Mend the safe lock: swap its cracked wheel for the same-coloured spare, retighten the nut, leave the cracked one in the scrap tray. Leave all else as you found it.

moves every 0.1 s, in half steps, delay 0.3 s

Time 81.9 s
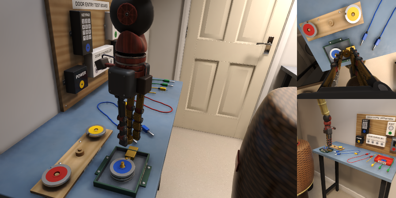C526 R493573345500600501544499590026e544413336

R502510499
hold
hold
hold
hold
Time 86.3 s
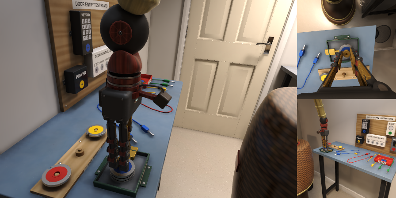C526 R491579335500600500461500408026e539417331

R504500500498614501500
R504500500498616501500
R504500500498616501500
R504500498498614501500
R504500498498614501500
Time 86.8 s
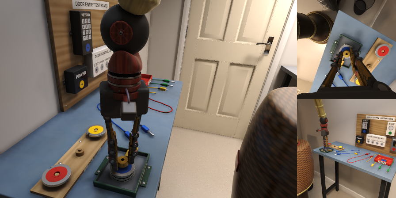C526 R492579335500600500401500487026e539417331

R502500499500614500500
R502500499500614500500
R502500499500608500510
R502500499498570501500
hold
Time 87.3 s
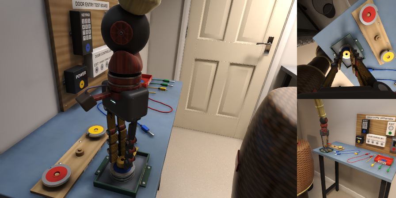C526 R492579335500600500439500579026e539417331

hold
R503500501500500500500
R503498501
hold
hold
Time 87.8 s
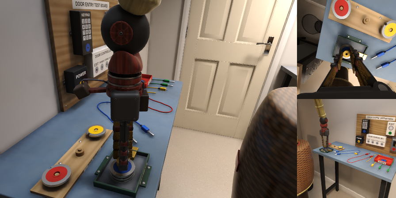C526 R492580335500600500485500599028e539417331

R503496501500492500500
R503496501500454500500
R501496502500412500500
R501496502500392500500
R503498501500388500500
